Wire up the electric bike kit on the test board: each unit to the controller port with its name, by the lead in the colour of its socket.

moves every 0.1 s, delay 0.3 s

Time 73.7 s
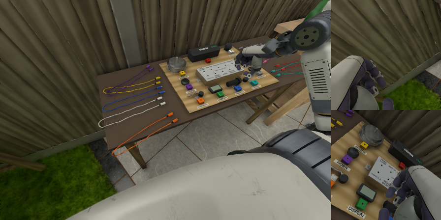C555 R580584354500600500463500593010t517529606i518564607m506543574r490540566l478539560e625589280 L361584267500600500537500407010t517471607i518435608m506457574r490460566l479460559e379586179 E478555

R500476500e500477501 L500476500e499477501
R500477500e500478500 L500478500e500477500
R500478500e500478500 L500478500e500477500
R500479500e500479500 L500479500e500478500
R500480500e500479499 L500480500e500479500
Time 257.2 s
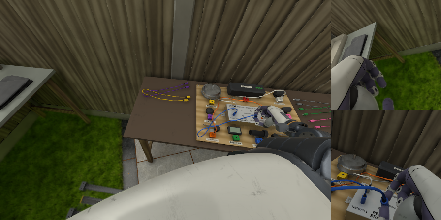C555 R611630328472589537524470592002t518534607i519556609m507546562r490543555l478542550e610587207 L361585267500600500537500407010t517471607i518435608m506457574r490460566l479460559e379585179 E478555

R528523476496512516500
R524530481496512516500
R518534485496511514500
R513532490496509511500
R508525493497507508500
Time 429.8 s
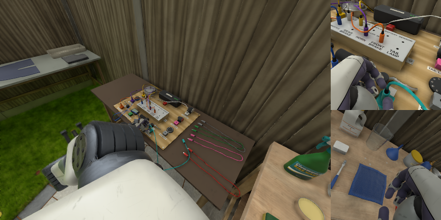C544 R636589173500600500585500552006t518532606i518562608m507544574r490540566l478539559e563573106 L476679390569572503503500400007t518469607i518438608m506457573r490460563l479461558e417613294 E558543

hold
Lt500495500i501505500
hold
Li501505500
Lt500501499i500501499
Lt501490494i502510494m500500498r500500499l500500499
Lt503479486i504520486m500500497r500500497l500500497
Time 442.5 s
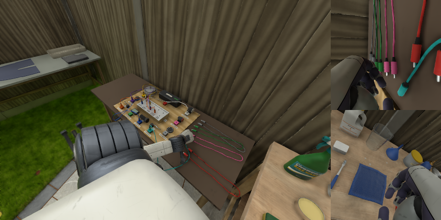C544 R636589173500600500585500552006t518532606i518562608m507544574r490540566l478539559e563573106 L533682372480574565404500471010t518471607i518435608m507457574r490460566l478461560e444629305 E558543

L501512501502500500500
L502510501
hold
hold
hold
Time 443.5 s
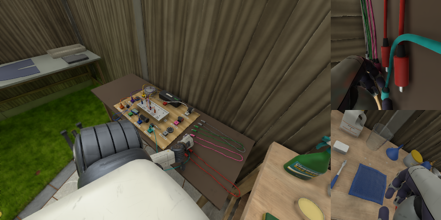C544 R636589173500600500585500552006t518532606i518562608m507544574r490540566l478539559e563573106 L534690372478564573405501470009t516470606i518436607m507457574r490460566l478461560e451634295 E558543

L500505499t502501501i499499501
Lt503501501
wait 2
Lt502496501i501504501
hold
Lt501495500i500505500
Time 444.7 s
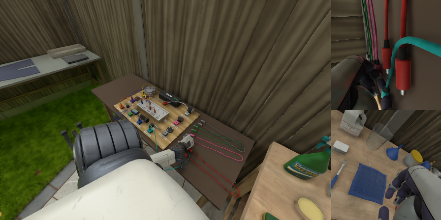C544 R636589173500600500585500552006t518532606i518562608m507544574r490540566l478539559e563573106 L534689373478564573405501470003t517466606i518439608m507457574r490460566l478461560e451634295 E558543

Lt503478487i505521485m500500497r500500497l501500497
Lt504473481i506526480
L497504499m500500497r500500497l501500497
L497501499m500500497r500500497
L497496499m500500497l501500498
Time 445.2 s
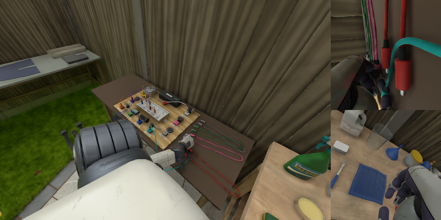C544 R636589173500600500585500552006t518532606i518562608m507544574r490540566l478539559e563573106 L534690373478564573405501470001t517465605i518441607m507457572r490460564l479461558e452634295 E558543

L498490500i506527478m500500497r500500497l500500498
L500484500t504476482i506526479m500500497l500500498
L500481500t503480486i505523483m500500497r500499497l500500498
L500484500t503484489i504520487m500500497r500499497l500499498
L500491500t502488492i503516490m500500497l500499498
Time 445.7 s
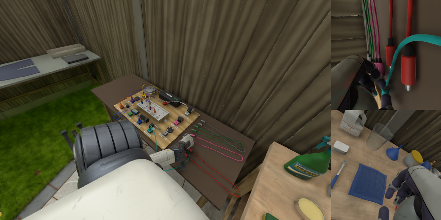C544 R636589173500600500585500552006t518532606i518562608m507544574r490540566l478539559e563573105 L533687372478565573405501470000t517463606i519440608m507457567r490460560l479461554e450633295 E558543

Lt501489493i503514492r500499498
Lt501488493m500499498l500499499
hold
L499498500m500499500r499498500l500499500
L498489502499497497500
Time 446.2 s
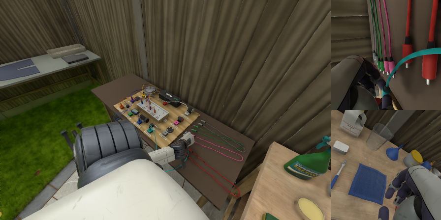C544 R636589173500600500585500552006t518532606i518562608m507544574r490540566l478539559e563573106 L533682372477565573405500470001t518465606i518442608m507456563r490459556l478460551e448632297 E558543

L496478504498493492500
L494467506497490488500
L492460507497488486500
L491458509496488485500e495499497
L489460510496487485500e496499498
L486465513496487485500e497499498
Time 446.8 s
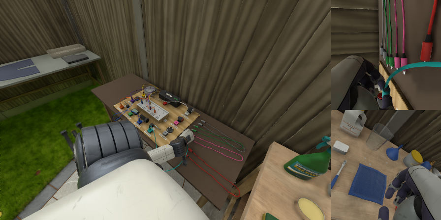C544 R636589173500600500585500552006t518532606i518562608m507544574r490540566l478539559e563573105 L532675373478568570408508463002t518465606i518442608m507455562r490457556l478458551e447632295 E558543

L484471515496487485500
L481477518496487485500
L479481520496487485500
L476486522496487485500
L475490523496488485500
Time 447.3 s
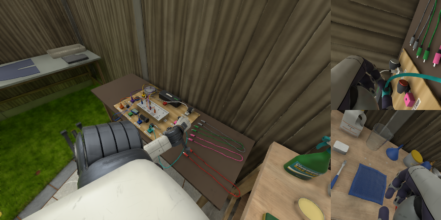C544 R636589173500600500585500552006t518532606i518562608m507544574r490540566l478539559e563573106 L526657378483578560422527443002t518465606i518442608m507455562r490457556l478458551e445632294 E558543

L473494525496488485500
L472495526497487485500
L471496526497487485500
L472496526496487485500
L471497527496487485500
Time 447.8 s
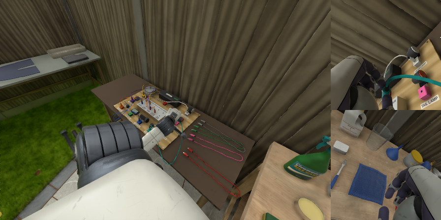C544 R636589173500600500585500552006t518532606i518562608m507544574r490540566l478539559e563573106 L515650389493586551445540426002t518465606i518442608m507455562r490457556l478458551e444632292 E558543

L471498527496487485500
L471499527496487485500
L472500526496487485500
L471501526496487485500e504499510
L471502527496487485500e503499512
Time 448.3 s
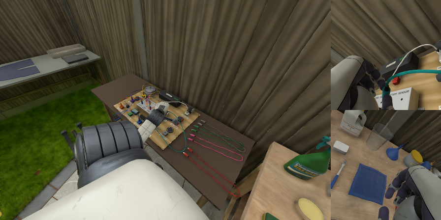C544 R636589173500600500585500552006t518532606i518562608m507544574r490540566l478539559e563573106 L501649402505589545475545414002t518465606i518442608m507455562r490457556l478458551e446632293 E558543

L470502528496487485500
L471504527496487485500
L470505527496487485500
L470506527496487485500
L470506527496487485500t500486492i503515491
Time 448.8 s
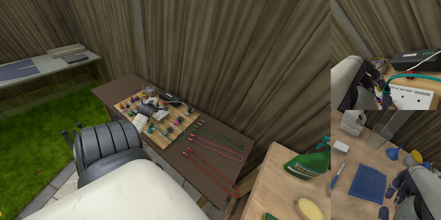C544 R636589173500600500585500552006t518532606i518562608m507544574r490540566l478539559e563573106 L488649415519589541505541409002t518465606i518442608m507455562r490457556l478458551e448632298 E558543

L471507527497487486500
L472508526496487485500i503514491r500500499
L474511525496487485500i503515490
L475513523496487485500t502483490i504517488
L477517521496487485500t503480487i505520485
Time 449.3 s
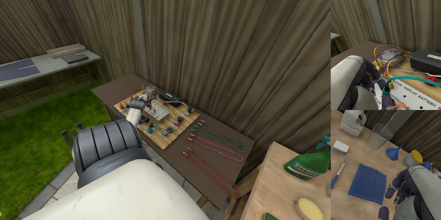C544 R636589173500600500585500552006t518532606i518562608m507544574r490540566l478539559e563573106 L474652429533585541534529411002t517465606i519442608m507455562r490457556l478458551e452631306 E558543

L480520518496487486500t503478485i505522483
L485523514496488487500t504475483i506524480
L489521510497490489500t504473480i506526477
L492517507498493491500t504474482i506525479
L496510504499496495500t504478485i505522483m500499499r500499499l500499499
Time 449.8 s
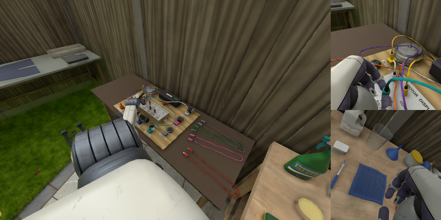C544 R636589173500600500585500552006t518532606i518562608m507544574r490540566l478539559e563573106 L462659440545578543558510419002t517465606i518442608m507455562r490457556l478458551e457628316 E558543

Lt503482489i504519486m500499498r500499498l500499498
Lt502486492i503515490
Lt502488493i503514491l501500500
Lm500500501r500500501
hold
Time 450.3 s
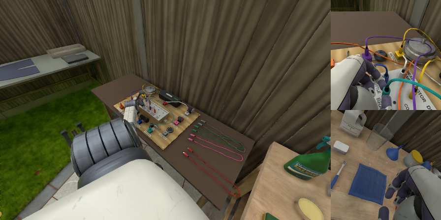C544 R636589173500600500585500552006t518532606i518562608m507544574r490540566l478539559e563573106 L459666443551573546567500426002t517465606i518442608m507454561r490457555l478458550e460627320 E558543

L503503503
L509508508499500501500
L513513511499501501500
L512514511
L507514507500501501500
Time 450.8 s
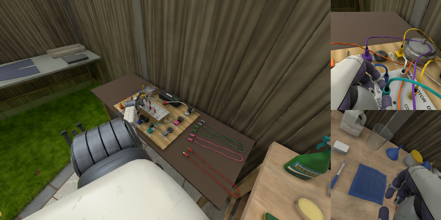C544 R636589173500600500585500552006t518532606i518562608m507544574r490540566l478539559e563573106 L460666443550573546567500426002t517465606i518442608m507454562r490457555l478457550e460627321 E558543

L503511503500500501500
L500508500
L499506499
L499505499
hold
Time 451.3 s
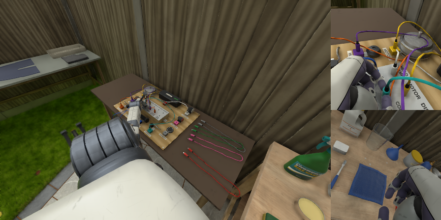C544 R636589173500600500585500552006t518532606i518562608m507544574r490540566l478539559e563573105 L464673447550575544566500425002t517465606i518442608m507454562r490457555l478458550e463624326 E558543

Lt501485491i503516489m500501501l500501501
Lt501482489i504518487
Lt502479487i504521484
Lt503477485i505523482
Lt503474482i505525479
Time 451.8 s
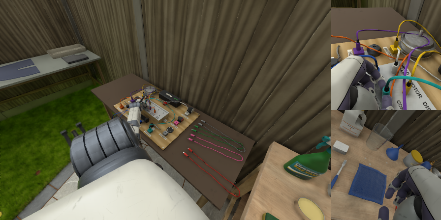C544 R636589173500600500585500552006t518532606i518562608m507544574r490540566l478539559e563573106 L464674447550574545566501425002t518465606i519442608m507455562r490457555l478458550e463624326 E558543

Lt504473481i506526478
Lt504473480
L500503500
hold
hold
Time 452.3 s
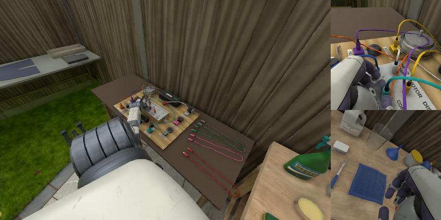C544 R636589173500600500585500552006t518532606i518562608m507544574r490540566l478539559e563573106 L464674447550575545566501425002t518465606i519442608m507455563r490457555l478458551e463624326 E558543

hold
hold
L500503500500500500500
L500504500500498501500
L501505499500496501500
L501506500500494500500
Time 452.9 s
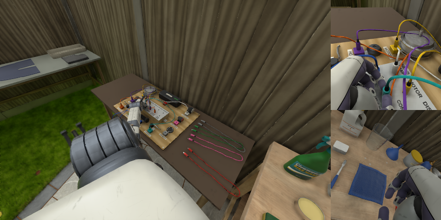C544 R636589173500600500585500552006t518532606i518562608m507544574r490540566l478539559e563573106 L464674447550575545566501425001t518465606i519442608m507455563r490457555l478458551e463624327 E558543

L501507500500492500500
L501507499500490500500
L502507499500489500500
L502507499499489500500
L502506499499490500500
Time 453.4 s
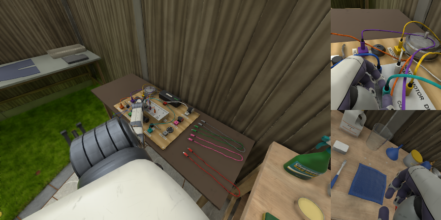C544 R636589173500600500585500552006t518532606i518562608m507544574r490540566l478539559e563573106 L463675448545574550573502432001t519465606i518442608m507455563r490457555l478458551e468625326 E558543

L502506500499493500500
L501506500
hold
hold
L501506500
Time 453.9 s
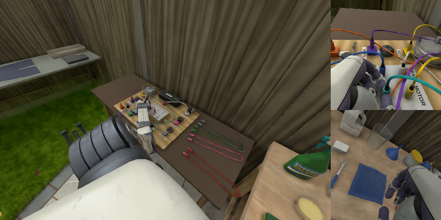C544 R636589173500600500585500552006t518532606i518562608m507544574r490540566l478539559e563573106 L463675448537574556582502443001t519465606i519442608m507455563r490457555l478458551e480626326 E558543

L501506500499501500500
L501506501500506500500
L500505501500513501500
L500506501500517501500
L500506500500517500500
L500508499500508500500
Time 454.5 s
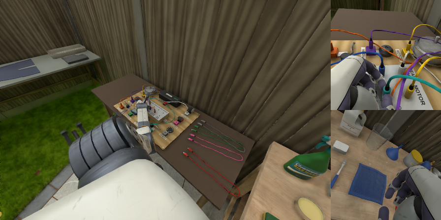C544 R636589173500600500585500552006t518532606i518562608m507544574r490540566l478539559e563573106 L463675448539574555580503439001t519465606i518442608m507455563r490457555l478458551e479626326 E558543

L501509499500497501500
L502510499500490501500
L503510499500488500500
L502511500499488500500
L502511500499488500500
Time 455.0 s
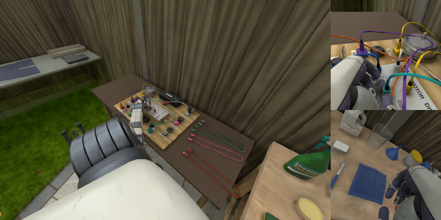C544 R636589173500600500585500552006t518532606i518562608m507544574r490540566l478539559e564573106 L464675448544574551572505430001t519465606i518442608m507455563r490457555l478458551e467626326 E558543

L502510500499492500500t503471478i507528478
hold
hold
hold
L501505500t502473479i506527479
